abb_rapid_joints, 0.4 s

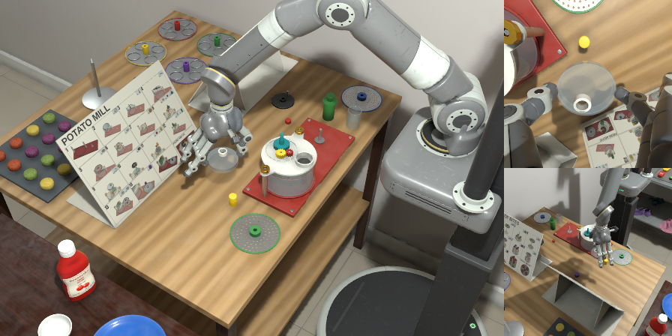R joints -30 43 -13 99 3 45 -58, 597 204 145, 2 2 -100, 57 82 3, 82, tips 0 -56 176, 30 110 169, 0 49 178, -30 101 174. Torso joints 893. Camera -149 1188 1373, 38 -58 -72, -84 -55 0
MoveAbsJ [-30.1,42.6,-12.7,99.0,3.4,44.8,-57.7], vmax, fine, tool0;
g_MoveTo 82.1;
Set_thumb [0.0,-56.1,175.9];
Set_index [30.3,109.8,169.1];
Set_middle [0.0,49.4,178.0];
Set_ring [-30.3,100.6,173.5];
Set_torso [893.3];

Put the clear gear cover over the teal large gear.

MoveAbsJ [-27.0,30.5,-13.8,113.3,2.1,42.4,-63.2], vmax, fine, tool0;
g_MoveTo 67.6;
Set_thumb [0.0,-51.2,175.8];
Set_index [30.3,111.3,168.3];
Set_middle [0.0,41.5,177.8];
Set_ring [-30.3,101.0,173.4];
